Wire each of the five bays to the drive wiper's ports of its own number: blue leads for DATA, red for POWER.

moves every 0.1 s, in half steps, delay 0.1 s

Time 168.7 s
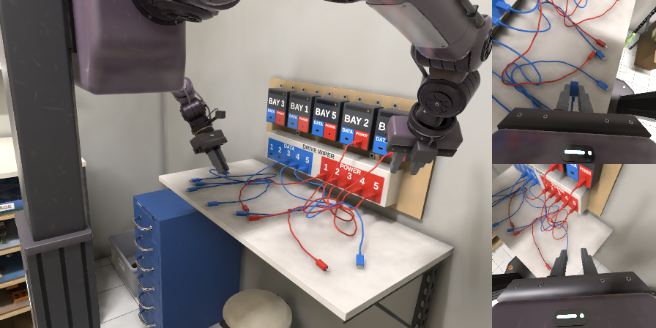C519 R579554420509579561599500486026e518476331 L487593516552579466446500416015e390496554

L539492535500444500500e514510501
L539492535500444500500e523512503
L540492536500446500500
L540492536500446500500
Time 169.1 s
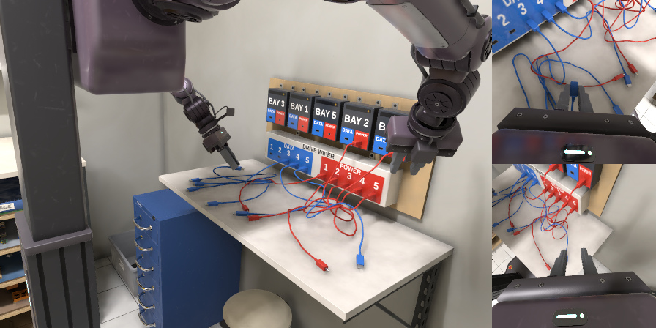C519 R579554420509579561599500486026e518476331 L496592524561579491486500401015e393498554

L539492535500444500500
L539494535500444500500
L539494535500446500500
L539494535500450500500
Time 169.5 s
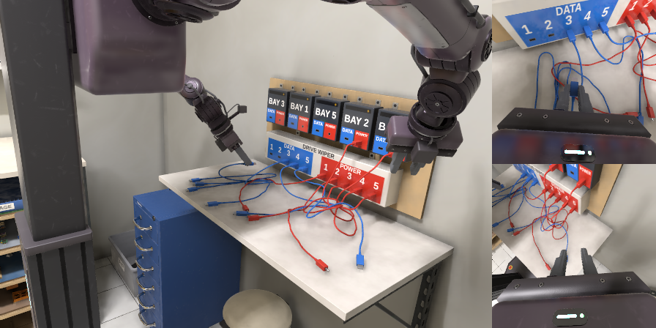C519 R579554420509579561599500486026e518477331 L505591531560579514523499403015e401504554

L535496533502456501500e559528490
L527500524502468501500e550520491
L516500515500480500500
L505502509
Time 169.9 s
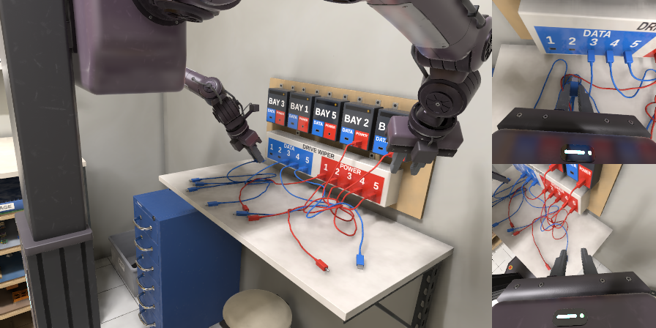C519 R579554420509579561599500486026e518476331 L513590538551579534556500417015e412510552

hold
hold
hold
L500500500
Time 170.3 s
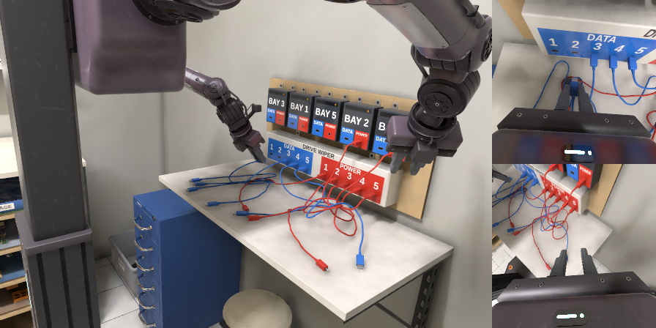C519 R579554420509579561599500486026e517476331 L515591540549579537560500420015e413511551

hold
hold
hold
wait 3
L511498519
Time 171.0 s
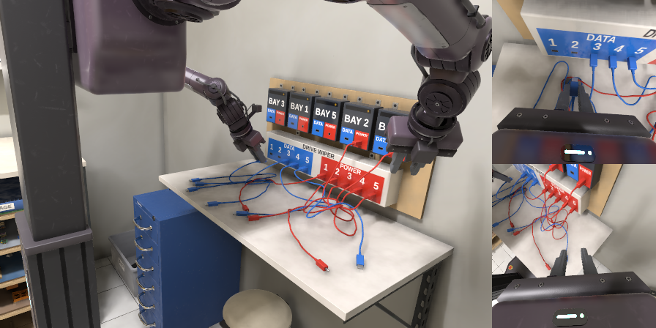C519 R579554420509579561599500486026e517476331 L515591540549579537560500420015e414511551

L527498536499500502500
L536498538
L537498531499500502500
L527498524
